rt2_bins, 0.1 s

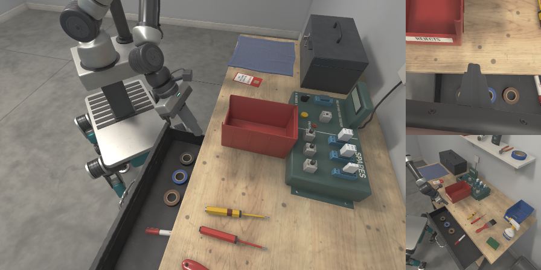R 508 187 242, 39 31 -87, 62 -78 0, 0. Camera 899 1 780, -54 29 -79, 49 87 -2

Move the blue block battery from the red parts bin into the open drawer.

0 127 128 126 128 128 128 231
